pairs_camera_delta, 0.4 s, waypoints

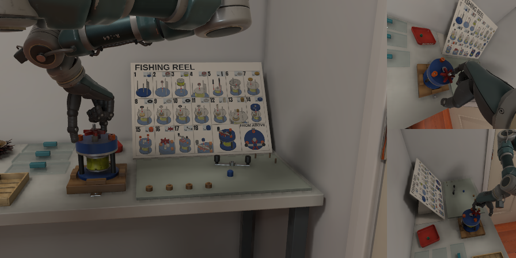R -230 6 820, -1 97 26, 50 -22 84, 49, tips 15 3 124, 16 91 126, 7 44 74, -10 40 66, -21 39 59. Base. Camera 361, 1 -97 -26

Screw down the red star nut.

position x=-21 y=+7 z=-26 rotation rx=-0.1 ry=-0.8 rz=-0.4 grip=-1 thumb thumb_x=+0 thumb_y=-1 thumb_z=+0 index index_x=+0 index_y=+0 index_z=+0 middle middle_x=+0 middle_y=+0 middle_z=-1 ring ring_x=+0 ring_y=+0 ring_z=-1 little little_x=+0 little_y=+0 little_z=+0 | base forward=+0 left=+0 turn_left=-0.1
